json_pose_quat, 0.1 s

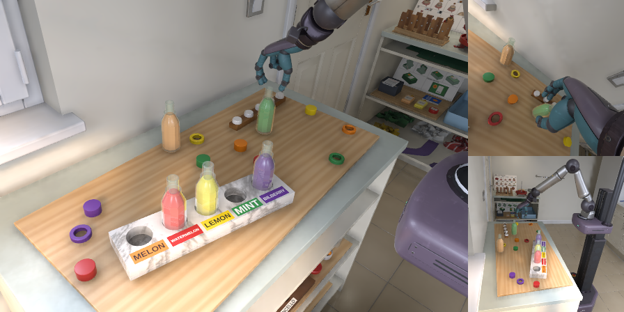R 599 -103 1058, -1 0 -100, 100 6 -1, 44, tips 15 17 124, 24 76 126, 7 76 125, -10 40 66, -21 39 59. Base. Camera 86 649 1491, 51 -62 -60, -73 -68 7
{"arm": {"position": [0.599, -0.103, 1.058], "rotation": [0.003, -0.686, -0.727, 0.001], "gripper": 0.044, "thumb": [0.015, 0.017, 0.124], "index": [0.024, 0.076, 0.126], "middle": [0.007, 0.076, 0.125], "ring": [-0.010, 0.040, 0.066], "little": [-0.021, 0.039, 0.059]}, "base": [0.000, 0.000, 0.000]}

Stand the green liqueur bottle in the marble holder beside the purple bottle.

{"arm": {"position": [0.637, -0.153, 1.049], "rotation": [0.001, -0.713, -0.701, -0.002], "index": [0.024, 0.077, 0.125], "middle": [0.007, 0.077, 0.125]}}
